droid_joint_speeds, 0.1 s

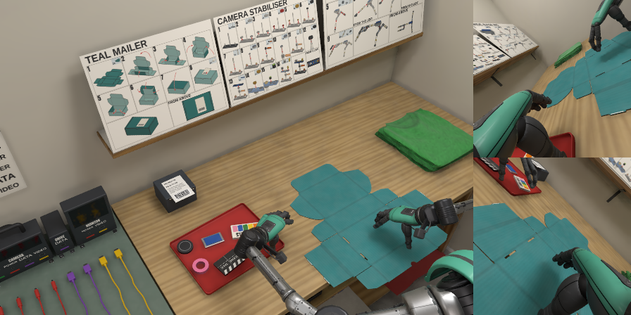R joints 65 22 -74 126 26 -96 68, 391 63 896, 4 1 -100, 94 33 4, 96, tips 15 -12 123, 21 106 124, 4 106 125, -13 107 122, -28 104 102. L joints 44 64 -30 68 128 -71 -80, 547 388 898, 20 -37 -91, -44 80 -42, 96, tips 15 12 123, 21 -106 124, 4 -106 125, -13 -107 122, -28 -104 102. Torso joints 226. Base. Camera -198 878 2019, 68 -31 -66, -43 -90 -2

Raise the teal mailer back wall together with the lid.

[0.00, -0.02, -0.01, -0.01, -0.01, -0.01, 0.01, 0.00, 0.000, 0.000, 0.000, 0.000, 0.000, 0.000, 0.000, 0.000, 0.000, 0.000, 0.000, 0.000, 0.000, 0.000, 0.000, -0.01, 0.00, 0.00, 0.00, 0.00, 0.00, 0.00, 0.00, 0.000, 0.000, 0.000, 0.000, 0.000, 0.000, 0.000, 0.000, 0.000, 0.000, 0.000, 0.000, 0.000, 0.000, 0.000, 0.000, 0.000, 0.000, 0.00]
